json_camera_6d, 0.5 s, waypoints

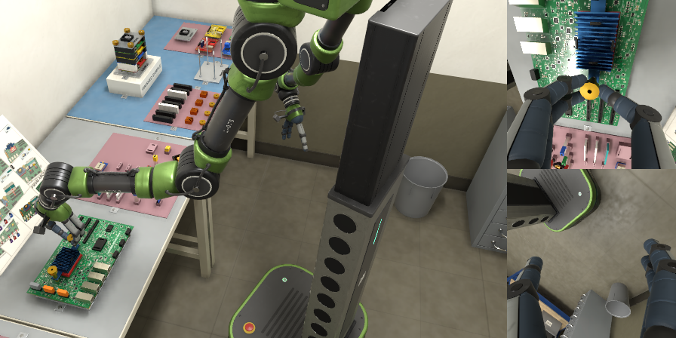R 165 -108 1839, 9 89 45, -43 -37 82, 126, tips 0 -75 146, 12 74 147, -12 74 147. L -508 188 1301, 13 74 66, -95 -10 30, 13, tips 0 16 144, 12 -14 146, -12 -14 145. Base. Camera 2000, 2 -72 -70
{"right": {"position": [0.165, -0.108, 1.839], "rotation": [-0.897, 0.268, -0.351, -0.432, -0.374, 0.821], "gripper": 0.126, "thumb": [0.000, -0.075, 0.146], "index": [0.012, 0.074, 0.147], "middle": [-0.012, 0.074, 0.147]}, "left": {"position": [-0.508, 0.188, 1.301], "rotation": [-0.287, 0.670, -0.685, -0.949, -0.101, 0.299], "gripper": 0.013, "thumb": [0.000, 0.016, 0.144], "index": [0.012, -0.014, 0.146], "middle": [-0.012, -0.014, 0.145]}, "base": [0.000, 0.000, 0.000]}

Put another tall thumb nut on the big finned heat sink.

{"right": {"position": [0.165, -0.108, 1.839], "rotation": [-0.897, 0.268, -0.351, -0.433, -0.374, 0.820], "gripper": 0.126, "thumb": [0.000, -0.075, 0.146], "index": [0.012, 0.074, 0.147], "middle": [-0.012, 0.074, 0.147]}, "left": {"position": [-0.506, 0.192, 1.306], "rotation": [-0.864, 0.342, -0.369, -0.499, -0.488, 0.717], "gripper": 0.000, "thumb": [0.000, -0.002, 0.137], "index": [0.012, 0.002, 0.139], "middle": [-0.012, 0.002, 0.139]}, "base": [0.000, 0.000, 0.000]}
